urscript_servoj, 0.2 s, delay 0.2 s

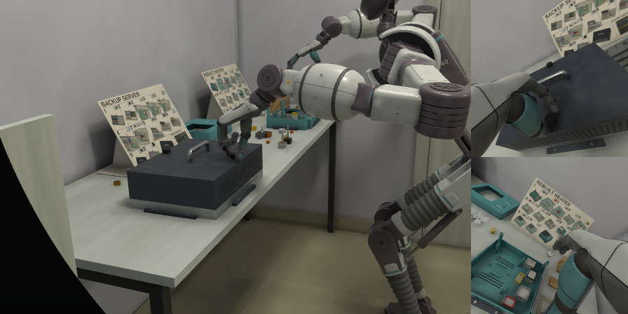R joints 61 105 -23 127 82 -56 38, 582 -463 1014, 0 0 -100, 100 0 0, 119, tips 21 -28 143, 30 144 145, 6 145 145. L joints 143 111 -105 126 65 -62 34, 520 599 918, 5 1 -100, -97 -25 -5, 3, tips 3 -43 153, 41 -77 154, 9 -55 88. Torso joints 338. Base. Camera -35 1877 1325, 38 -88 -29, -92 -39 -4
servoj([1.0666, 1.8303, -0.3988, 2.2204, 1.4314, -0.9698, 0.6611]) # right
rq_move(0) # right
set_thumb([0.021, -0.028, 0.143]) # right
set_index([0.030, 0.144, 0.145]) # right
set_middle([0.006, 0.145, 0.145]) # right
servoj([2.4879, 1.9418, -1.8328, 2.1980, 1.1338, -1.0811, 0.5970]) # left
rq_move(249) # left
set_thumb([0.003, -0.043, 0.153]) # left
set_index([0.041, -0.077, 0.154]) # left
set_middle([0.009, -0.055, 0.088]) # left
set_torso([0.338])
set_base([0.000, 0.000, 0.0000])

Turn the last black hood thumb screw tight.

set_thumb([0.022, -0.028, 0.143]) # right
set_middle([0.006, 0.144, 0.146]) # right
rq_move(228) # left
set_thumb([0.022, -0.038, 0.152]) # left
set_index([0.023, -0.082, 0.154]) # left
set_middle([0.009, -0.055, 0.087]) # left
set_base([0.000, 0.000, -0.0001])
